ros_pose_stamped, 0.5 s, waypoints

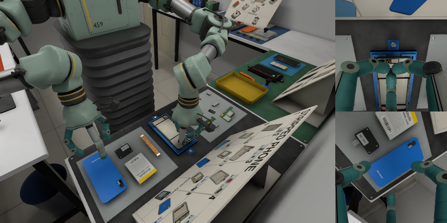R 441 -248 90, 32 -3 -95, 51 -84 20, 79, tips 0 -48 146, 41 24 146, -41 24 146. L 548 10 35, 9 -3 -100, 50 -86 7, 7, tips 0 10 133, 10 -5 133, -11 -6 133. Base. Camera 793 -271 517, -56 45 -70, 62 78 1
right_pose: {position: {x: 0.4408, y: -0.2475, z: 0.0901}, orientation: {x: 0.946, y: 0.280, z: 0.151, w: 0.059}}
right_gripper: {position: 0.0795}
right_thumb: {thumb_x: 0.0000, thumb_y: -0.0481, thumb_z: 0.1465}
right_index: {index_x: 0.0410, index_y: 0.0240, index_z: 0.1465}
right_middle: {middle_x: -0.0410, middle_y: 0.0240, middle_z: 0.1465}
left_pose: {position: {x: 0.5479, y: 0.0101, z: 0.0350}, orientation: {x: 0.965, y: 0.259, z: 0.038, w: 0.027}}
left_gripper: {position: 0.0066}
left_thumb: {thumb_x: 0.0000, thumb_y: 0.0104, thumb_z: 0.1327}
left_index: {index_x: 0.0101, index_y: -0.0055, index_z: 0.1330}
left_middle: {middle_x: -0.0105, middle_y: -0.0058, middle_z: 0.1327}
base: {forward: 0.0000, left: 0.0000, turn_left: 0.000}

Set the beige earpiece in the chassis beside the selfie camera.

right_pose: {position: {x: 0.4403, y: -0.2472, z: 0.0903}, orientation: {x: 0.946, y: 0.280, z: 0.151, w: 0.059}}
right_gripper: {position: 0.0800}
right_thumb: {thumb_x: 0.0000, thumb_y: -0.0475, thumb_z: 0.1464}
right_index: {index_x: 0.0413, index_y: 0.0243, index_z: 0.1465}
right_middle: {middle_x: -0.0413, middle_y: 0.0243, middle_z: 0.1465}
left_pose: {position: {x: 0.5547, y: 0.0018, z: 0.0321}, orientation: {x: 0.966, y: 0.259, z: 0.001, w: 0.000}}
left_gripper: {position: 0.0000}
left_thumb: {thumb_x: 0.0000, thumb_y: 0.0089, thumb_z: 0.1318}
left_index: {index_x: 0.0071, index_y: -0.0038, index_z: 0.1314}
left_middle: {middle_x: -0.0076, middle_y: -0.0040, middle_z: 0.1313}
